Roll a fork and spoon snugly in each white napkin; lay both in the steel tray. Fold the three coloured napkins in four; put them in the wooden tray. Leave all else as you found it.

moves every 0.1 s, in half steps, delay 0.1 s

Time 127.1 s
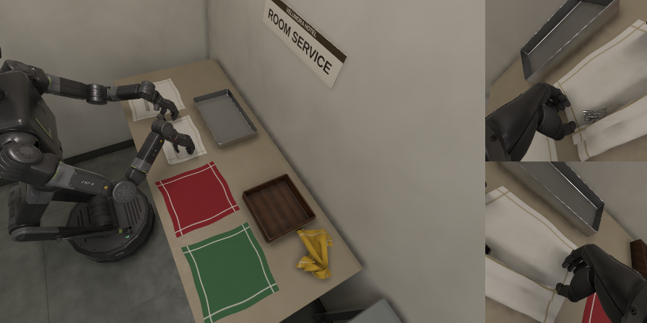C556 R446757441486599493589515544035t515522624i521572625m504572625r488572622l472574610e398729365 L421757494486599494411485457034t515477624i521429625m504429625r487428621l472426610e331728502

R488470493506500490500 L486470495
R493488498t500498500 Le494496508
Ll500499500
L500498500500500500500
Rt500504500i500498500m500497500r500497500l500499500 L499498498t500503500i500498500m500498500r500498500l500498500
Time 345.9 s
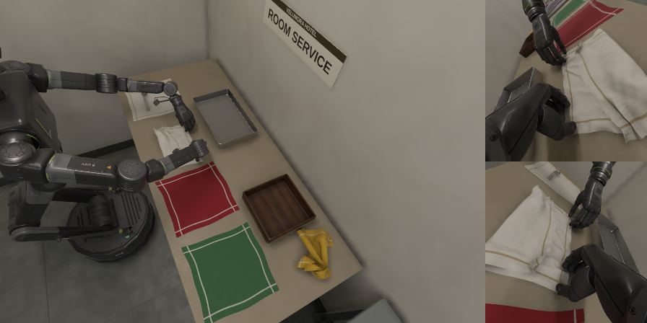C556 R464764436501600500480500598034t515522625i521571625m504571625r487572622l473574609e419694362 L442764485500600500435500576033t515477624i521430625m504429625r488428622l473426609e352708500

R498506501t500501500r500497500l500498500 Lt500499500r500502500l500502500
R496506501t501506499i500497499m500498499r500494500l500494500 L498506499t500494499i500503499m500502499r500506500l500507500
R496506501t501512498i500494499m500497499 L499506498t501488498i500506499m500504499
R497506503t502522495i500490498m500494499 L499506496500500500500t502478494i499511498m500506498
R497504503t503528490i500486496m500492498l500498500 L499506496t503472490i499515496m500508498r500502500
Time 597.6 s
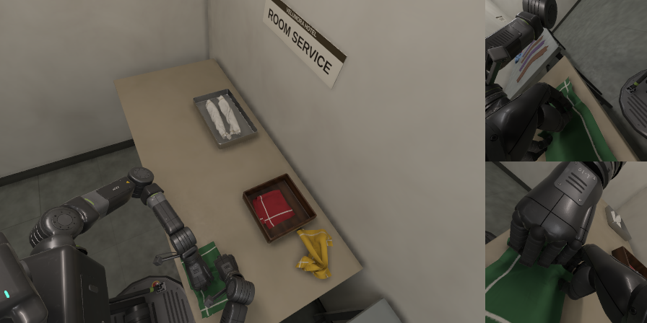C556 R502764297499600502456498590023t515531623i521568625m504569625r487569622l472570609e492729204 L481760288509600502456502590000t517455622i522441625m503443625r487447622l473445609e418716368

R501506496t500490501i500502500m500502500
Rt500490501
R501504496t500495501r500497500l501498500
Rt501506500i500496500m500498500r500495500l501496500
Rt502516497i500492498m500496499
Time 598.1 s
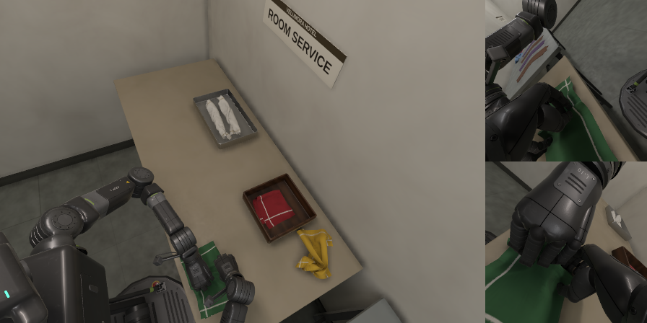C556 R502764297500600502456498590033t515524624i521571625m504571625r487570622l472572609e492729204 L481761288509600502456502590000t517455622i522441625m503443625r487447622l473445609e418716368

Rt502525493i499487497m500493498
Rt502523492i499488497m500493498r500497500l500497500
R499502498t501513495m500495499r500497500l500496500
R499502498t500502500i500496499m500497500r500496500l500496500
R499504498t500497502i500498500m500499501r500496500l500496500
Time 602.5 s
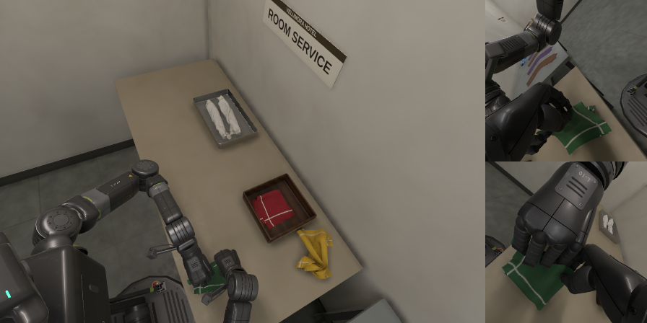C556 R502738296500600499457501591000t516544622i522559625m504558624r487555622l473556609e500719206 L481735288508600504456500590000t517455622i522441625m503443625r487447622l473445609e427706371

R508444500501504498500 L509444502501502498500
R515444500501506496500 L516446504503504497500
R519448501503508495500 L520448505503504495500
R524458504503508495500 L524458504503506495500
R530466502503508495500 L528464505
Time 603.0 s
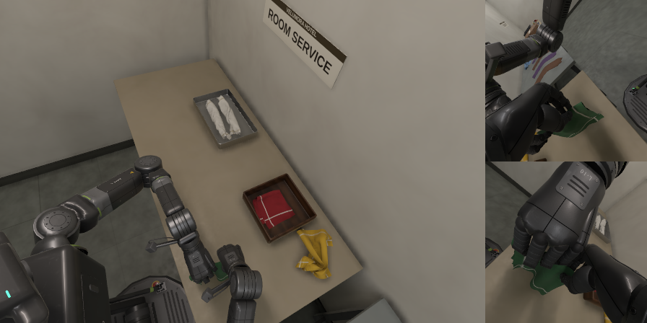C556 R506724296503600500462501592000t516544622i522559625m504558624r487555622l473556609e504713209 L484721290510599505459500591000t517455622i522441625m503443625r487447622l473445609e432698371

R537468500503506495500 L536470505503504497500
R543472499503506495500 L542472503503504495500
R549476499503508495500 L548476501503504495500
R553478498503508495500 L552478500503504495500
R555480497503508495500 L554480502505504495500
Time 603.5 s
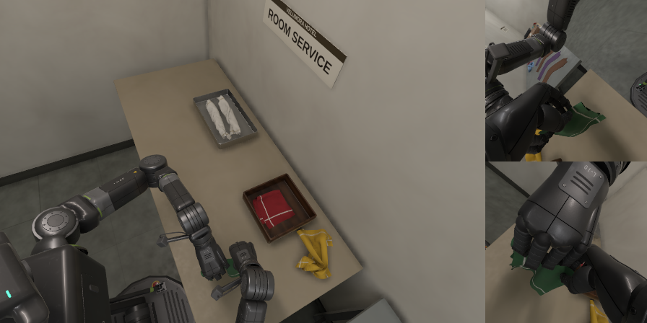C556 R517717297507600502468500595000t516544622i522559625m504558624r487555622l473556609e507707210 L495713291514599507462499593000t517455622i522441625m503443625r487447622l473445609e439694368

R556482499505508495500 L554482502504504493500
R554486500505508495500 L552486502502504493500
R552490502503508495500 L551490505503504495500
R551492503503506495500 L551492505503504495500
R551492503503506495500 L551494505503504495500
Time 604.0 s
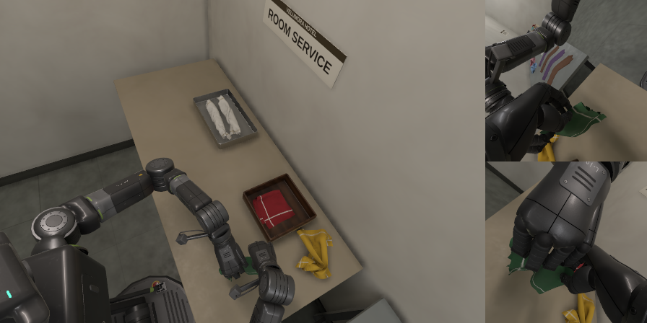C556 R532713297511599505474498597000t516544622i522559625m504558625r487555622l473556609e509702211 L510709292519598509466498594000t517455622i522441625m503443625r487447622l473445609e446691363

R551494503503506495500 L550494507
R551496503503508495500 L550496507503502497500
R551494503503508497500 L550496507503502495500
R551494503503506497500 L549494505503502495500e523482479
R551496505501506498500 L550494507503502495500
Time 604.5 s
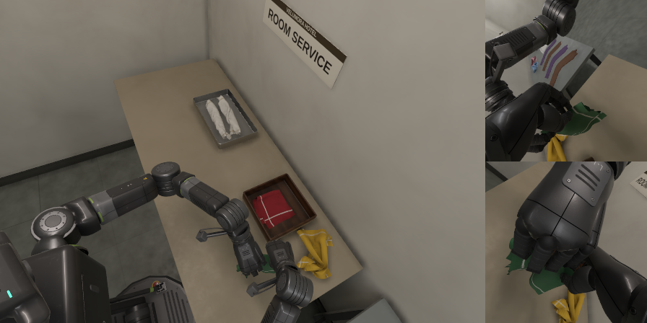C556 R546712298514599507480496598000t516544622i522559625m504558625r487555622l473556609e510698213 L524709294522597511468497595000t517455622i522441625m503443625r487447622l473445609e452688357

R549496505501506496500 L550496507r500501500
R545496504503504495500 L545496506501502498500
R536496505503504497500 L537496506501502498500
R526496503 L524496506
R517496502 L515496502
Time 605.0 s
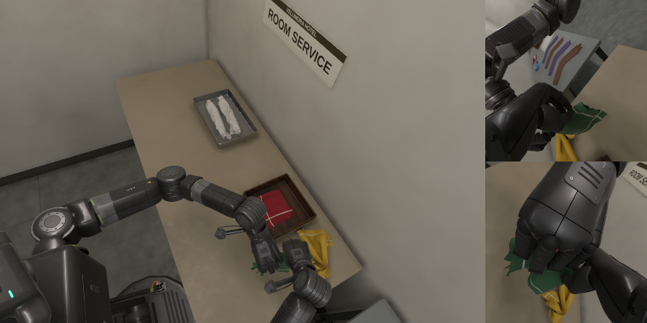C556 R559712299517598508484495599000t516544622i522559625m504558625r487555622l473556609e511693218 L537708296524596512470496595000t517455622i522441625m503444625r487447622l473445609e458684351

R506498500499502498500 L506498500501500498500
hold
hold
hold
hold
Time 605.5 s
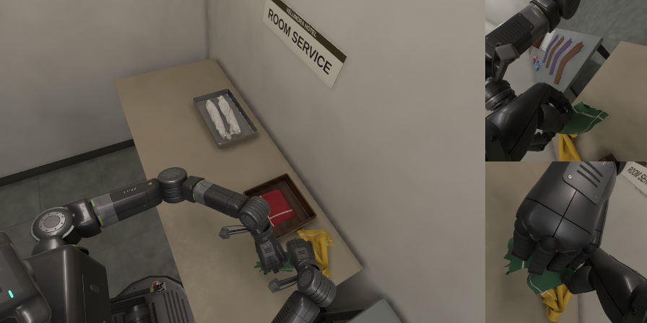C556 R561711300518598507486495599000t516544622i522559625m504558625r487555622l473556609e511692219 L539708296525596512470496595000t517455622i522441625m503444625r487447622l473445609e459684349

hold
R496498501
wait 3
B501501501
B507507505
B517516512
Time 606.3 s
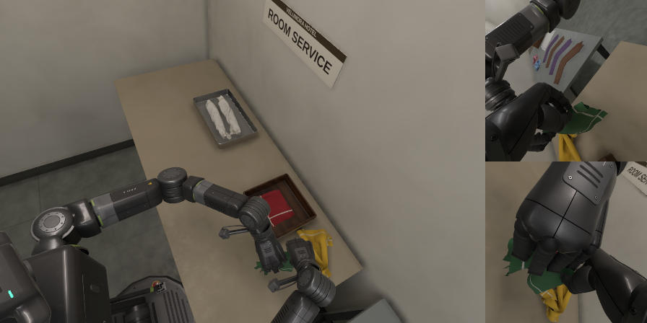C556 R561712300518598508486495599000t516544622i522559625m504558625r487555622l473556609e511692219 L539708296525596512470496595000t517455622i522441625m503444625r487448622l473445609e459684349

B527526520
B535535527
B541541530
R499498504 B544543532
B543542532
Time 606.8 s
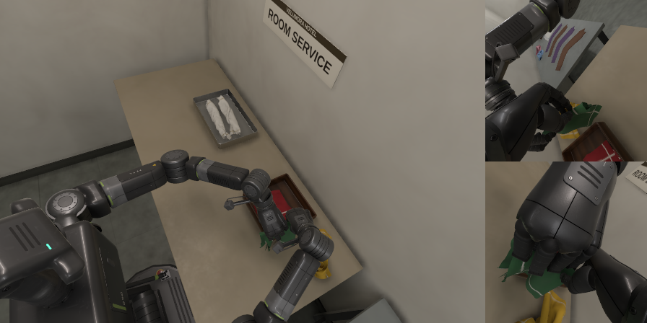C556 R565712331517598509478495597000t516544622i522559625m504558625r487555622l473556609e521692247 L543708325524596514463496593000t517455622i522441625m503444625r487448622l473445609e459684372

B538538529
B532533524
L494494493500500500500 B524524518
B514514511
hold
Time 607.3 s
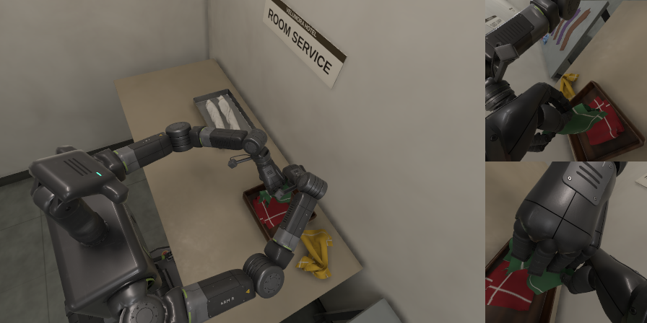C556 R566712372516598510469496595000t516544622i522559625m504558625r487555622l473556609e531692282 L545708365522596516454496589000t517455622i522441625m503444625r487448622l473445609e456684402

hold
hold
hold
hold
hold
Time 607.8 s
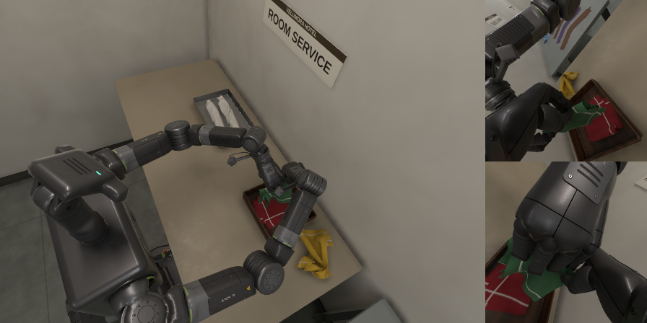C556 R566711372516598511468495595000t516544622i522559625m504558625r487555622l473556609e531692285 L545708365522596516453496588000t517455622i522441625m503444625r487448622l473445609e456684404

hold
hold
L497496497
hold
hold
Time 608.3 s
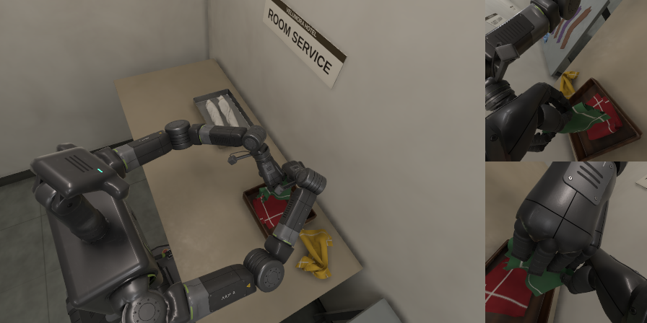C556 R566711374516598511468495595000t516544622i522559625m504558625r487555622l473556609e531692285 L545708366522596516453496588000t517455622i522441625m503444625r487448622l473445609e456684404

hold
L498498499
hold
hold
hold
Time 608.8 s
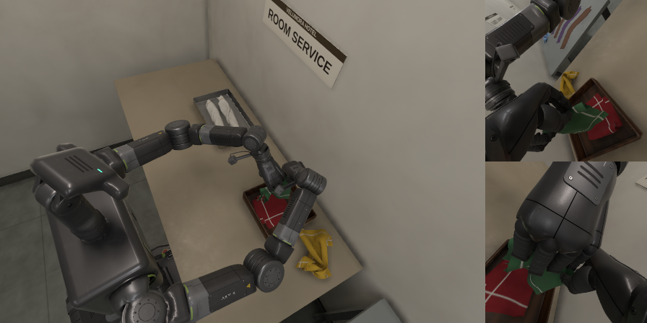C556 R566712374516598511468495595000t516544622i522559625m504558625r487555622l473556609e531692285 L545708366522596516453496588000t517455622i522441625m503444625r487448622l473445609e456684404

hold
hold
hold
hold
hold
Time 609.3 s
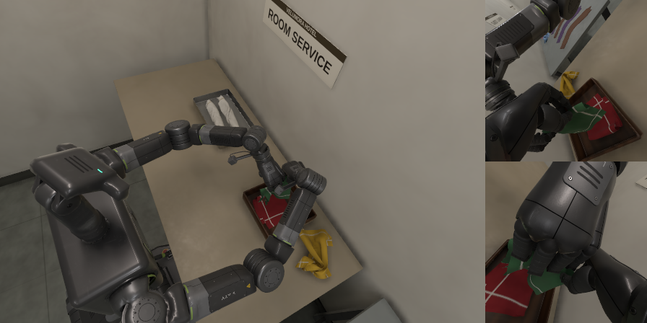C556 R566711374516598511468495595000t516544622i522559625m504558625r487555622l473556609e531692285 L545708366522596516453496588000t517455622i522441625m503444625r487448622l473445609e456684404

hold
hold
hold
hold
hold
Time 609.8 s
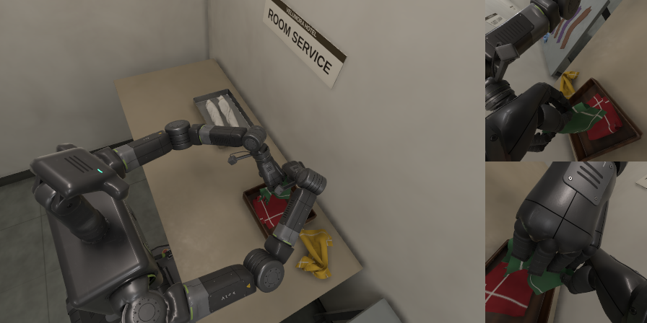C556 R566711374516598511468495595000t516544622i522559625m504558625r487555622l473556609e531692285 L545708366522596516453496588000t517455622i522441625m503444625r487448622l473445609e456684404

hold
hold
hold
hold
hold
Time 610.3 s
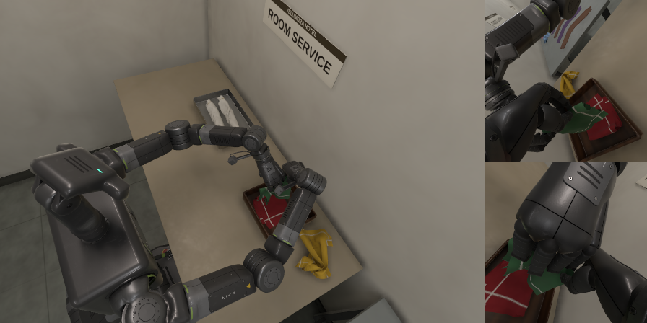C556 R566711374516598511468495595000t516544622i522559625m504558625r487555622l473556609e531692285 L545708366522596516453496588000t517455622i522441625m503444625r487448622l473445609e456684404

hold
R495496505498500499500 L494500508495500497500
R493498512495502497500 L492502515493500496500
R489500522496504499500 L488504524493502498500
R489504528498504501500 L487506528
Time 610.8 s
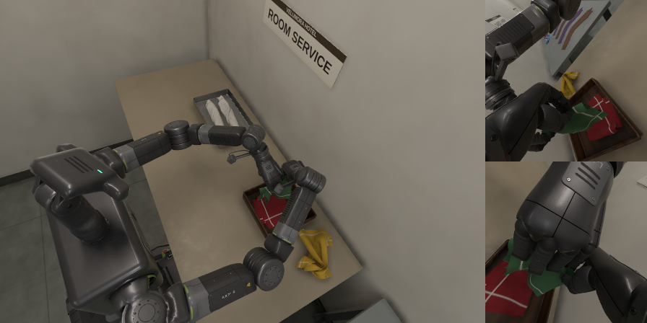C556 R565711375517598509468497595000t516544622i522559625m504558625r487555622l473556609e531691287 L544709367523596514453499588000t517455622i522441625m503444625r487448622l473445609e455686405

R488508530499504502500 L488510532499502502500
R486512533499504504500 L487514535499502504500
R486516533499504504500 L486516533497500505500
R488518532499506504500 L488518532
R488520530 L488522532499500504500
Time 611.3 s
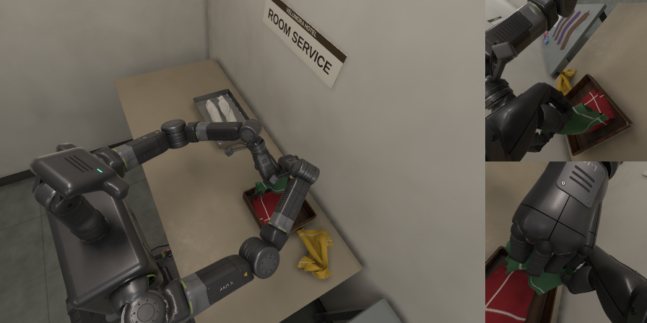C556 R562715383514599507472498596000t516544622i522559625m504558625r487555622l473556609e528689294 L542712376522597511455500589000t517455622i522441625m503444625r487448622l473445609e451688408

R489524528499504502500 L489524528499500504500
R493524519499504504500 L493524519497500505500
R494522510499504504500 L497522511
R497518505501504502500 L499518504499500502500
R498514501501504502500 L498514501
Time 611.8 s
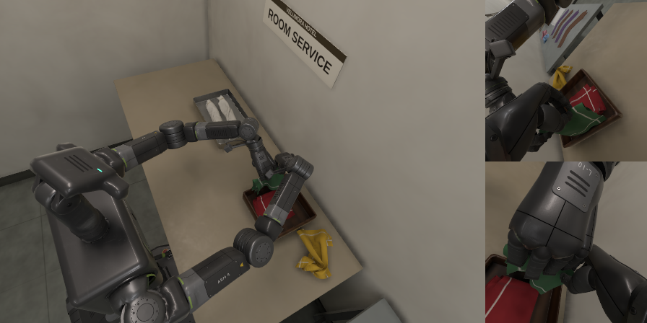C556 R560721390510599505476498597000t516544622i522559625m504558625r487555622l473556609e524689301 L540719382518598509455501589000t517455622i522441625m503444625r487448622l473445609e449691409

R499506498
hold
L499498498
hold
hold
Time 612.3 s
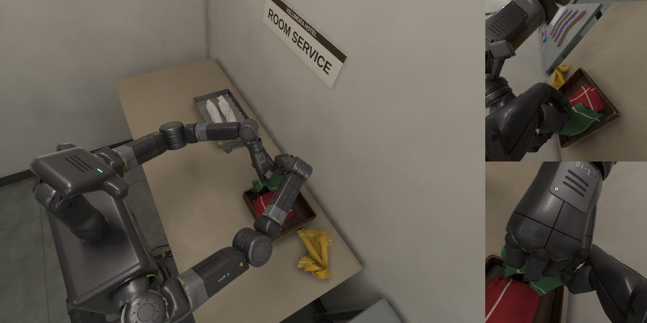C556 R560723390509599505478497597000t516544622i522559625m504558625r487555622l473556609e524689301 L539721383517598508455501589000t517455622i522441625m503444625r487448622l473445609e449692409

hold
R499498496
hold
hold
hold
